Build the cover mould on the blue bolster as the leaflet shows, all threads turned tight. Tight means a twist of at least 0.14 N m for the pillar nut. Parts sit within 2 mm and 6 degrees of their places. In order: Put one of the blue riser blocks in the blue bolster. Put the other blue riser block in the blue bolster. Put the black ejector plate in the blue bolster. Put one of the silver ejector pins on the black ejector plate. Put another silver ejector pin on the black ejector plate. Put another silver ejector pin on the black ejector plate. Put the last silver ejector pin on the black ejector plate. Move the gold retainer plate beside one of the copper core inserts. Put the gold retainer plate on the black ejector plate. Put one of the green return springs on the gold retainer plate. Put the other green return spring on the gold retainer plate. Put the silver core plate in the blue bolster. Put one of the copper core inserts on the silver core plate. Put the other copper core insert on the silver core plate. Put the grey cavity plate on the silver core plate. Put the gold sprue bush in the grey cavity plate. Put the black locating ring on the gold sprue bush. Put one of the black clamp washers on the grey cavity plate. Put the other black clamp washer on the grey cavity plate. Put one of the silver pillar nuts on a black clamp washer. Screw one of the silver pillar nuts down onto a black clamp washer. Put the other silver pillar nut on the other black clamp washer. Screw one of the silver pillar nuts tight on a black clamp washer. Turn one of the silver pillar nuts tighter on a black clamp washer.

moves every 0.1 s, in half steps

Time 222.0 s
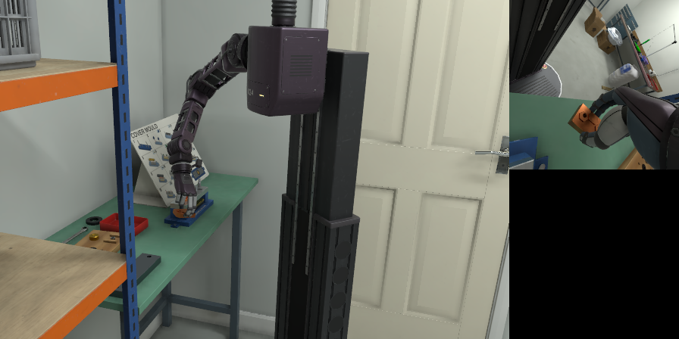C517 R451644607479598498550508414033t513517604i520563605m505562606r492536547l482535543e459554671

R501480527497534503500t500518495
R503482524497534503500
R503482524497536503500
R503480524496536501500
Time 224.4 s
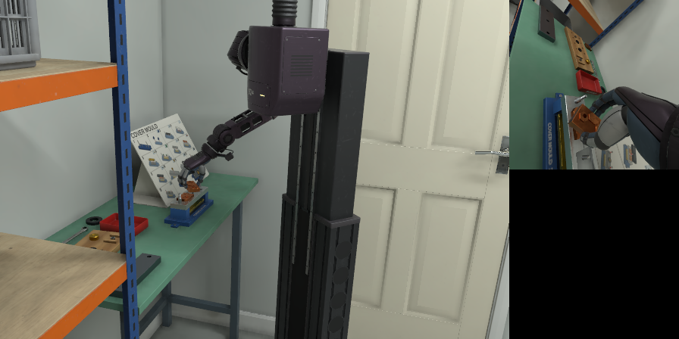C517 R452635643485598510413492451033t512517604i520562605m505562606r492536547l482535543e531559670

R499502525493534498500
R499502525495534497500
R499502525495534497500
R499502525495536497500
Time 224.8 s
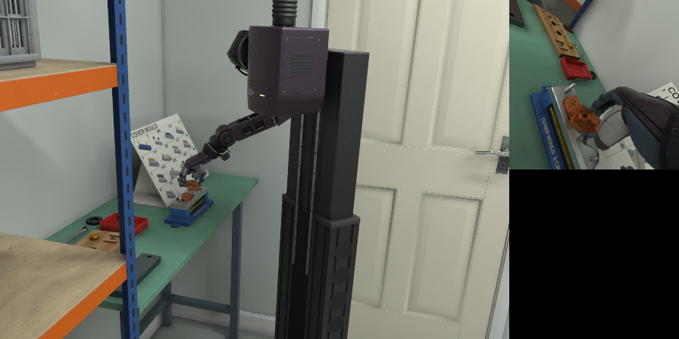C517 R452636650490599508402492480033t512517604i520562605m505562606r492536547l482535543e537564662

R499504525495536497500
R498504523493534498500
R498502523493534496500
R499504525493534496500
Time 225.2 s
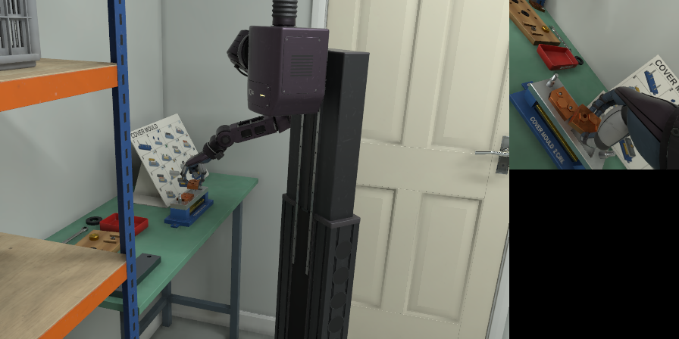C517 R452637655494600505400494503033t512517604i520562605m505562606r492536547l482535543e540570654

R498506523495532495500
R500508521494528493500
R498508515494522493500
R498506509495514495500
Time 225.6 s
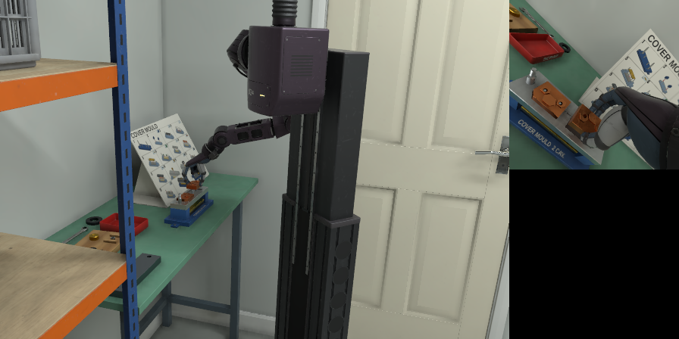C517 R452640660499600501403499524033t512517604i520562605m505562606r492536547l482535543e539575648

R499502504498508499500
hold
R499498498502500499500
R499498496
